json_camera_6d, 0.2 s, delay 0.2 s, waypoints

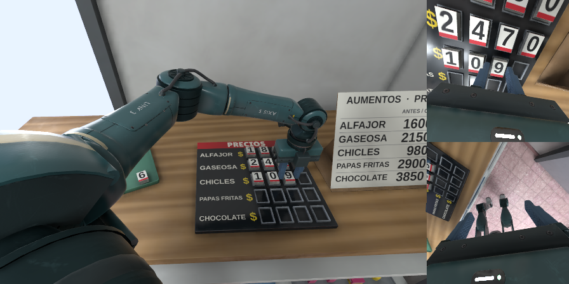R 335 107 237, 0 76 64, 76 42 -49, 110. L 225 95 614, 2 76 65, 100 -4 2, 36. Base. Head 40 40. Camera 508, 0 -77 -64
{"right": {"position": [0.335, 0.107, 0.237], "rotation": [0.645, -0.492, 0.585, 0.764, 0.416, -0.493], "gripper": 0.110}, "left": {"position": [0.225, 0.095, 0.614], "rotation": [-0.044, -0.645, 0.763, 0.999, -0.041, 0.023], "gripper": 0.036}, "base": [0.000, 0.000, 0.000], "head": [0.699, 0.700]}

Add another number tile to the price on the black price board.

{"right": {"position": [0.335, 0.107, 0.237], "rotation": [0.645, -0.492, 0.585, 0.764, 0.416, -0.493], "gripper": 0.110}, "left": {"position": [0.212, 0.075, 0.599], "rotation": [-0.042, -0.646, 0.762, 0.999, -0.037, 0.024], "gripper": 0.036}, "base": [0.000, 0.000, 0.001], "head": [0.699, 0.700]}
